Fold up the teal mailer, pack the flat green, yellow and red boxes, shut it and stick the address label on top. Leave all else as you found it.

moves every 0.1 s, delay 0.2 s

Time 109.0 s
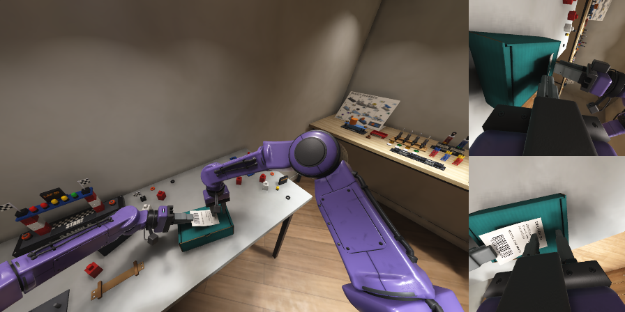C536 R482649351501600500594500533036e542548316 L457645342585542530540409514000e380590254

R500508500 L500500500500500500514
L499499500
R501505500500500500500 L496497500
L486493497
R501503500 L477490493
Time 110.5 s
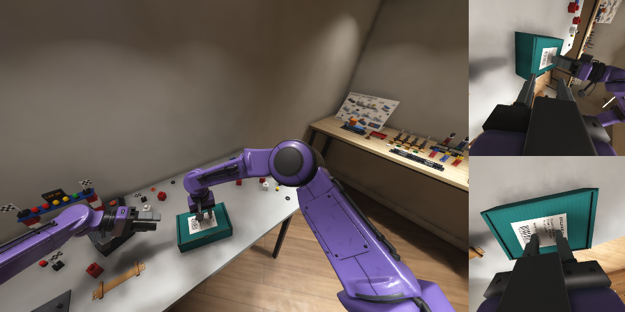C536 R467652346501600500594499533036e531552315 L423630329577558528555418519068e370577233

R501508500 L486493492
hold
R500499500
R498493499
R490492496
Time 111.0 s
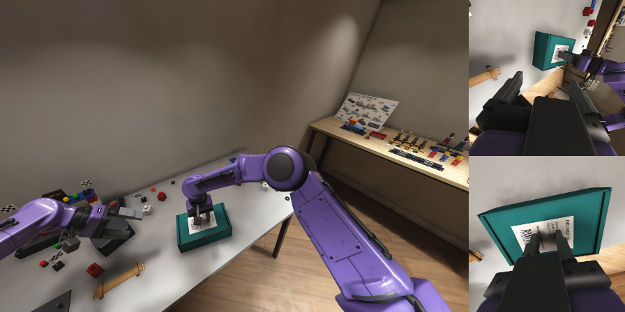C536 R466654347500600501594500533036e529554315 L415627325570567526563425523093e369574229

R483494493
R484502493
R490508496e494510500
R497510500
R500508501
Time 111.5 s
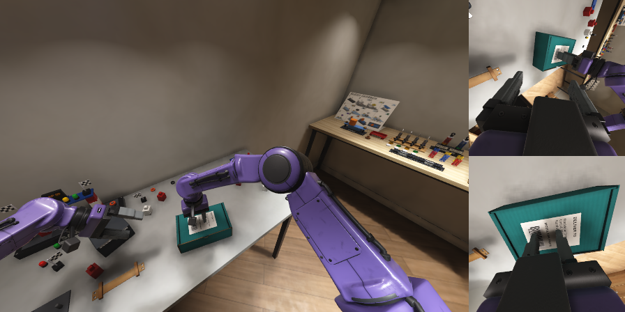C536 R462653344500600500594500533036e526555314 L415627325570567525563425523093e369574229

hold
hold
R501505500
hold
L500500501
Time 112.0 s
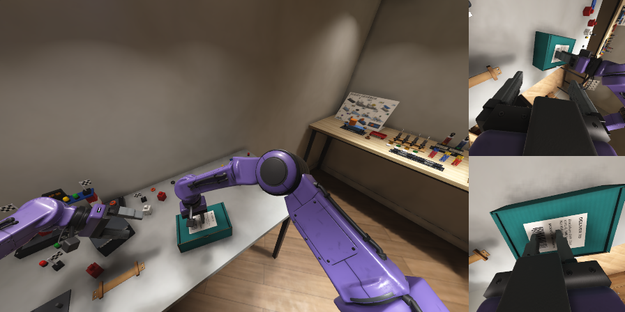C536 R461654344500600501594500533036e526555314 L415626325570567525563425522093e369574229

hold
hold
L500500502
hold
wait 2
R501500500
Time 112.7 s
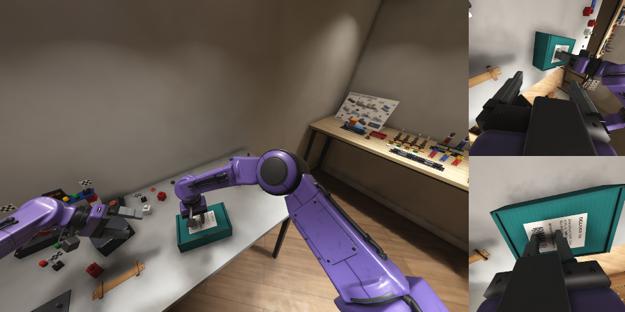C536 R461654344500600501594500533036e526555314 L415626325570567525563425523093e369574229

R502494500
R506482500
R514470501499500501540
R530465501499500504540
R546466501498500506540e555467503
R560468501497500507518e569469502
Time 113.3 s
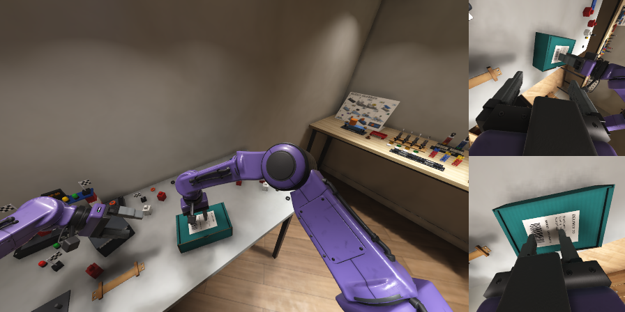C536 R465646344498600500594501533076e532548313 L415626325570567525563425523093e369574229

R566470501496500507500e576474498
R567471501497500507500e578480493
R563473500497500507500 L500500500
R551478500498500505500
R536485499498500504500
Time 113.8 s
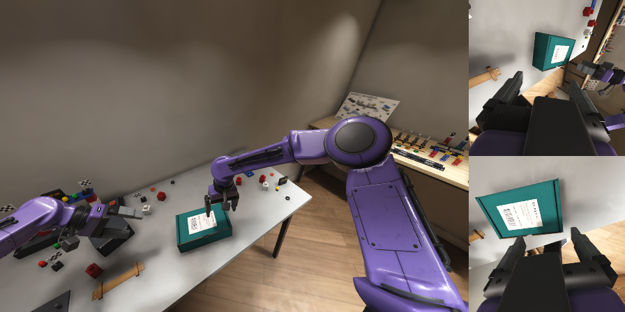C536 R492632345487599496593513533094e564537312 L415626325570567525563425523093e369574229

R520493500
hold
hold
hold
hold
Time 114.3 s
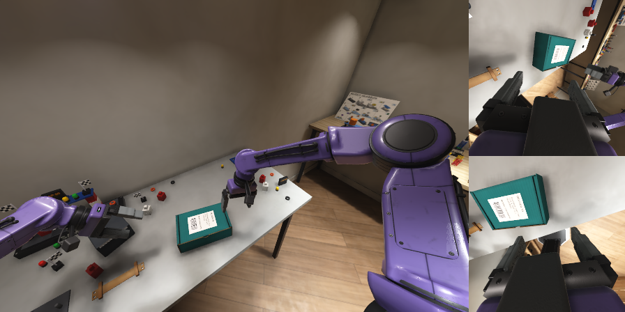C536 R502628345483598495593518533094e575536309 L415626325570567525563425523093e369574229

hold
hold
hold
hold
hold
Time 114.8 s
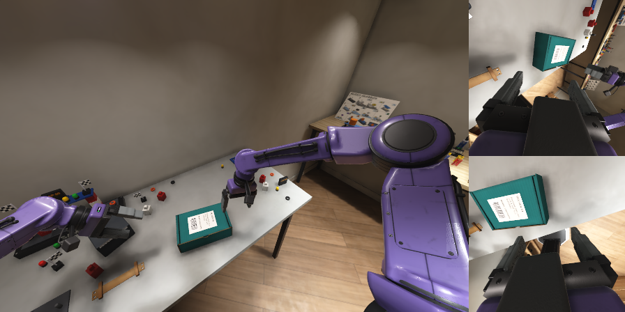C536 R502629345483598495593517533094e574536309 L415626325570567525563426523093e369574229

hold
hold
hold
hold
hold
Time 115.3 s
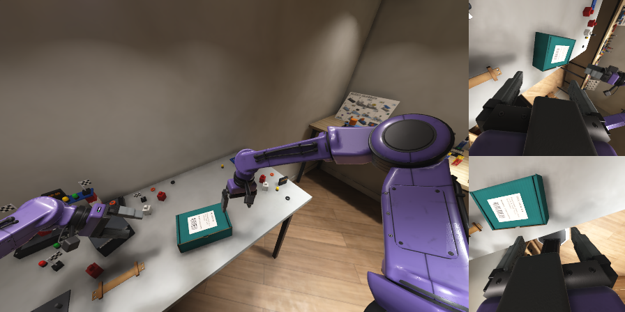C536 R502629345484598495593517533094e574536309 L415626325570567525563426523093e369574229

done
